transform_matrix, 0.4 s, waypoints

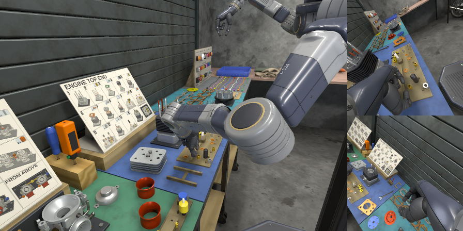R 457 -441 466, -6 16 -98, 94 34 0, 7, tips 15 31 124, 15 63 126, 7 44 74, -10 40 66, -21 39 60. L 434 102 29, -17 -3 -98, -17 99 0, 9, tips 17 -30 106, 18 -64 107, 7 -44 74, -10 -40 66, -22 -39 59. Base. Camera 231 735 457, 39 -84 -37, -91 -41 -4
right matrix: -0.333 0.941 -0.062 0.457 0.926 0.339 0.164 -0.441 0.175 -0.002 -0.985 0.466; gripper: 0.007; thumb: 0.015 0.031 0.124; index: 0.015 0.063 0.126; middle: 0.007 0.044 0.074; ring: -0.010 0.040 0.066; little: -0.021 0.039 0.060
left matrix: -0.970 -0.170 -0.174 0.434 -0.166 0.985 -0.034 0.102 0.177 -0.004 -0.984 0.029; gripper: 0.009; thumb: 0.017 -0.030 0.106; index: 0.018 -0.064 0.107; middle: 0.007 -0.044 0.074; ring: -0.010 -0.040 0.066; little: -0.022 -0.039 0.059
base: 0.000 0.000 0.000

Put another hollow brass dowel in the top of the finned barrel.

right matrix: -0.333 0.941 -0.062 0.457 0.926 0.339 0.164 -0.441 0.175 -0.002 -0.984 0.466; gripper: 0.008; thumb: 0.015 0.031 0.125; index: 0.015 0.062 0.125; middle: 0.007 0.043 0.074; ring: -0.010 0.041 0.066
left matrix: -0.970 -0.169 -0.175 0.428 -0.166 0.986 -0.034 0.093 0.178 -0.004 -0.984 0.009; middle: 0.007 -0.044 0.073; little: -0.021 -0.039 0.059
